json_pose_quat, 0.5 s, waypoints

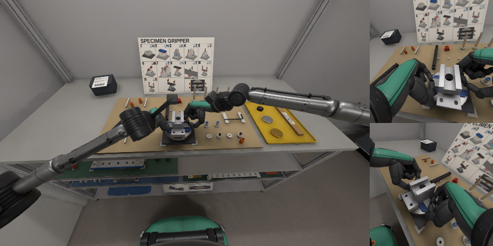R 479 -40 74, -24 38 -89, 84 55 1, 0, tips 18 36 106, 19 56 109, 6 44 72, -10 40 64, -21 39 57. L 480 48 75, 20 -41 -89, -90 -43 0, 0, tips 18 -35 106, 19 -55 107, 7 -44 73, -10 -40 65, -21 -39 59. Base. Head -3 40. Camera 147 -4 456, 67 -4 -74, -5 -100 1
{"right": {"position": [0.479, -0.040, 0.074], "rotation": [0.204, -0.461, -0.856, -0.113], "gripper": 0.000, "thumb": [0.018, 0.036, 0.106], "index": [0.019, 0.056, 0.109], "middle": [0.006, 0.044, 0.072], "ring": [-0.010, 0.040, 0.064], "little": [-0.021, 0.039, 0.057]}, "left": {"position": [0.480, 0.048, 0.075], "rotation": [0.125, 0.820, -0.520, 0.201], "gripper": 0.000, "thumb": [0.018, -0.035, 0.106], "index": [0.019, -0.055, 0.107], "middle": [0.007, -0.044, 0.073], "ring": [-0.010, -0.040, 0.065], "little": [-0.021, -0.039, 0.059]}, "base": [0.000, 0.000, 0.000], "head": [-0.052, 0.696]}

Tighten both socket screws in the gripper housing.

{"right": {"position": [0.478, -0.041, 0.073], "rotation": [0.170, -0.650, -0.725, -0.152], "thumb": [0.020, 0.051, 0.097], "index": [0.022, 0.040, 0.097], "middle": [0.006, 0.044, 0.066], "ring": [-0.010, 0.040, 0.059], "little": [-0.021, 0.040, 0.053]}, "left": {"position": [0.478, 0.047, 0.074], "rotation": [0.165, 0.675, -0.700, 0.163], "thumb": [0.019, -0.042, 0.103], "index": [0.020, -0.048, 0.104], "middle": [0.007, -0.044, 0.070], "ring": [-0.010, -0.041, 0.062], "little": [-0.021, -0.040, 0.056]}}
